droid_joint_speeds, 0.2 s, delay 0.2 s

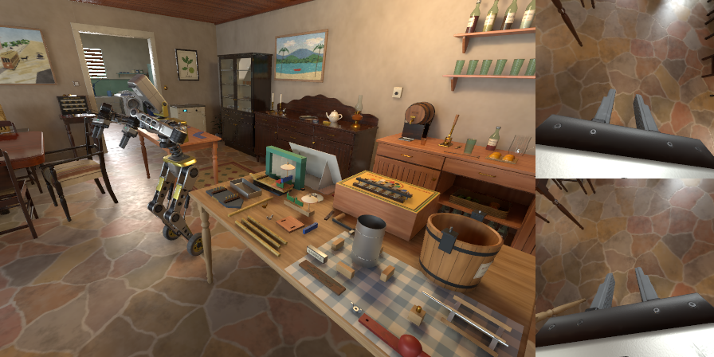R joints 102 58 -72 127 -96 91 57, 423 -184 320, 53 11 -84, 21 -98 0, 37. L joints 98 57 -67 126 -97 93 56, 426 184 321, 53 -12 -84, -21 -98 0, 33. Torso joints 383. Base. Camera 1068 1723 729, -75 -54 -39, -59 80 2

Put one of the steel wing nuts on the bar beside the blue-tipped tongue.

[0.01, 0.00, 0.01, 0.02, 0.01, 0.01, 0.01, 0.66, 0.01, 0.01, 0.01, 0.02, 0.01, 0.00, 0.01, 0.70, 0.000, 0.077, 0.000, 0.10]
